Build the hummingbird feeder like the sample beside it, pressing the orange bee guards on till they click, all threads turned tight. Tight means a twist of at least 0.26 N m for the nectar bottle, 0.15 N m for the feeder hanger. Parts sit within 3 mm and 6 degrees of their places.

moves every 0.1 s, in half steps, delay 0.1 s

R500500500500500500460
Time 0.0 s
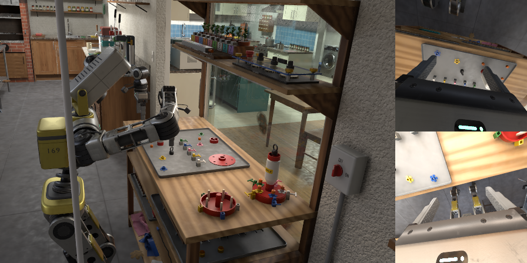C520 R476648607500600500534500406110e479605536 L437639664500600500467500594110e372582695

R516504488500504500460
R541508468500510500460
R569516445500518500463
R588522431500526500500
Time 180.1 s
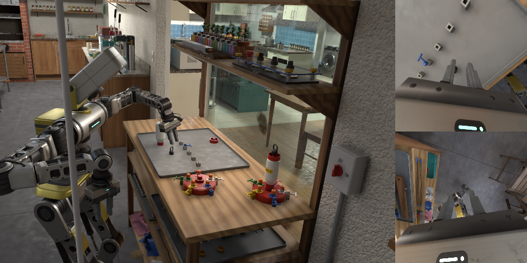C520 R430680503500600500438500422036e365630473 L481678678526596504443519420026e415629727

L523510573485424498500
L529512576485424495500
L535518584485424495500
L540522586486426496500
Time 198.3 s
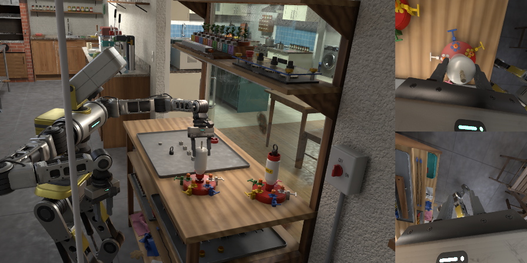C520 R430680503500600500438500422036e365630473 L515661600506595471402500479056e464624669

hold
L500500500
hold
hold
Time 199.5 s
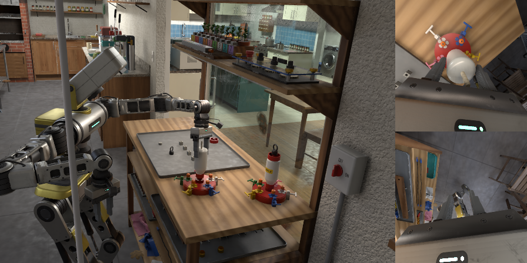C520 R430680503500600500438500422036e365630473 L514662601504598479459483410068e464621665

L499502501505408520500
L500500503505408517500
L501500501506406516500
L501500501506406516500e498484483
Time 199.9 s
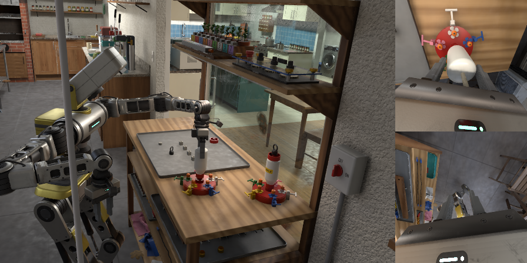C520 R430680503500600500438500422036e365630473 L514662601503599485527485405068e465619662

L499500501506406513500
L499500501508406512500
L499502501507408510500
L501502501505408509500
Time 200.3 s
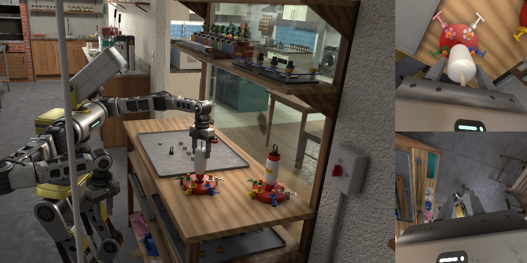C520 R430680503500600500438500422036e365630473 L514662601502600491577493437068e464617659

L500500503507406507500
L499500501508406506500
L499500501508410506500
L499500501506430503500
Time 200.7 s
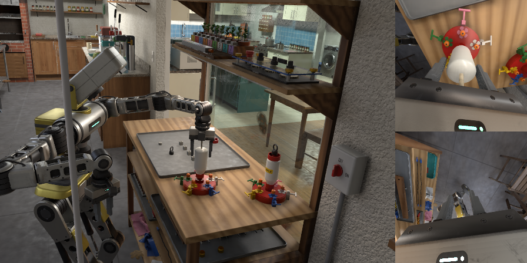C520 R430680503500600500438500422036e365630473 L514662602501600498600499500068e464616655

L500500500504452502483
L500500500503476500500
hold
hold
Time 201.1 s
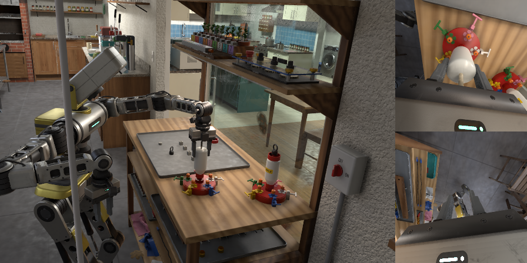C520 R430680503500600500438500422036e365630473 L514662602500600500595500530056e464615653

L501502501500508500500
L501506501500548500494
L500512500500590500500
L500512500500612500500
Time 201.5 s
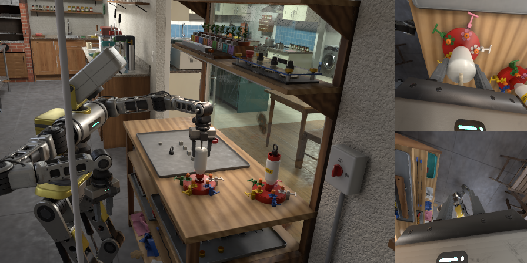C520 R430680503500600500438500422036e365629473 L514662602500600500600500497056e464616653

L500512500500616500500
L500512500500618500500
L500512500500618500500
L500512500500618500500
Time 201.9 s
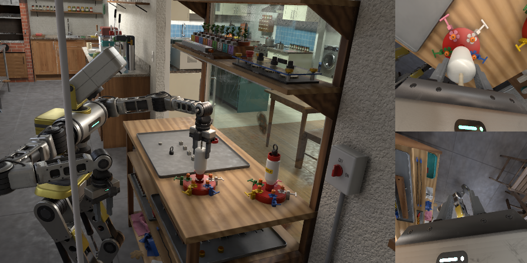C520 R430680503500600500438500422036e365630473 L514662602500600500564500423056e464616653

L500512500500618500500
L500512500500618500500
L500512500500618500500
L499512501499618501500
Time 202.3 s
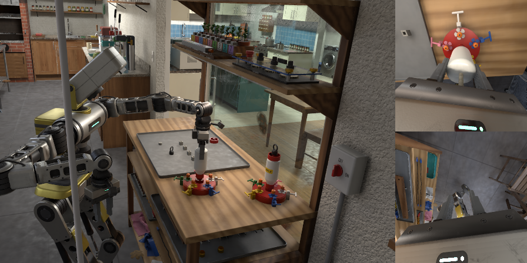C520 R430680503500600500438500422036e365630473 L514662602501600500484500401056e464617653

L499512501499618501500
L499512501499616501500
L499512501499616501500
L499512501499618501500
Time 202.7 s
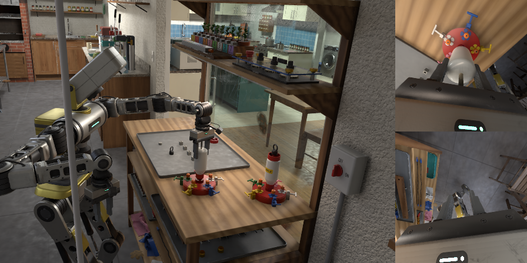C520 R430680503500600500438500422036e365630473 L514662602501600500422501438056e464618653

L499512501500618503500
L500512503500618503500
L500512503500618503500
L500512503500618503500
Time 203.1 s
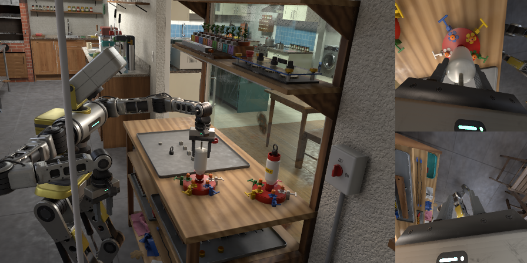C520 R430680503500600500438500422036e365630473 L514663601501600500404501529056e464618653

L500512503500618503500
L500512503501616501500
L500512503501616501500
L501512501501618501500
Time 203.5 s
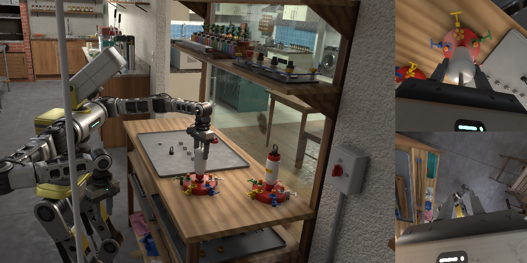C520 R430680503500600500438500422036e365630473 L514663602500600499459501591056e465619654

L501512501501618501500
L501512501501618501500
L501512501501610501500
L501508501501570501500
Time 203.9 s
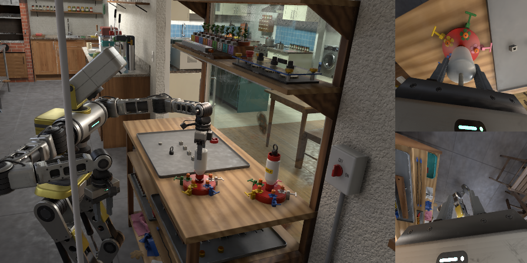C520 R430680503500600500438500422036e365630473 L514663602500600500540500592056e465619653

L501502501501526501513
hold
L500500500
hold
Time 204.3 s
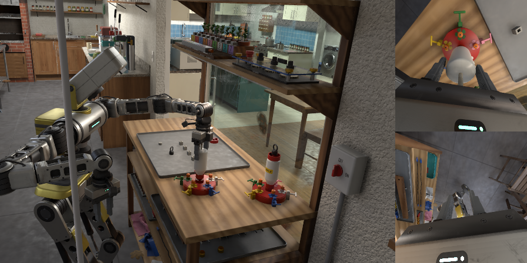C520 R430680503500600500438500422036e365630473 L514663602500600500550500586069e465619653

hold
hold
L500500500500456500500
L500500500501410499500
L500500500501390499500
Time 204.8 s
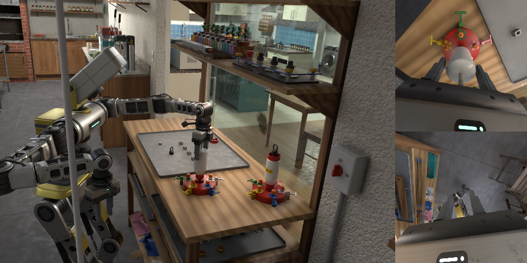C520 R430680503500600500438500422036e365630473 L514663602499600500530500595069e465619653

L500500500500388500500
L500500500500386500500
L500500500500386500500
L500500500500388500500
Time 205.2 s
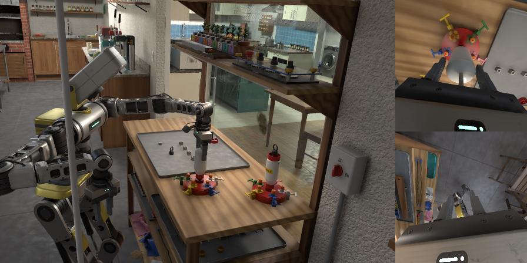C520 R430680503500600500438500422036e365630473 L514663602500600500450500587069e465619653

L500500500500388500500
L500500500501388499500
L500500500501388499500
L500500500500388500500
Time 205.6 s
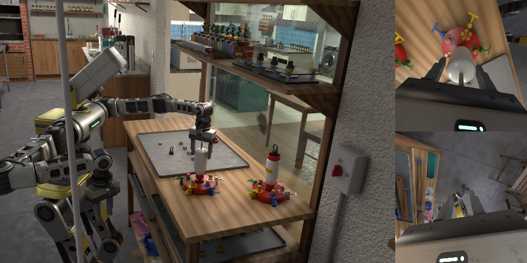C520 R430680503500600500438500422036e365630473 L514663602500600500403500522069e464619653

L500500500500386500500
L500500500500386500500
L500500500500388500500
L500500500500388500500
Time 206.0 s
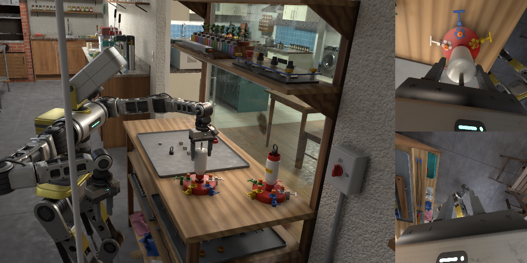C520 R430680503500600500438500422036e365630473 L514663602500600500418500443069e464618653

L500500500501388499500
L500500500501388499500
L500500500500386500500
L500500500500386500500e497492503
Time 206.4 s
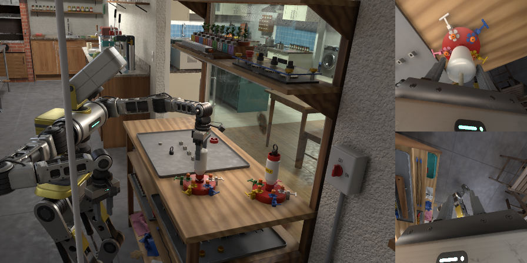C520 R430680503500600500438500422036e365630473 L514663602500600500486500401069e464618654

L501500501500388500500
L500500500500388500500
L500502500500388500500
L500500500500388500500
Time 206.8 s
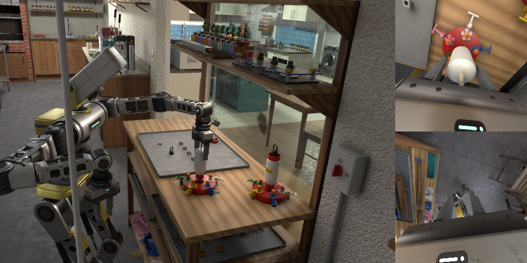C520 R430680503500600500438500422036e365630473 L514663602500600500564500423069e464617654

L500500500500388500500
L500500500501388501500
L500500500501392501500
L500500500500414500500
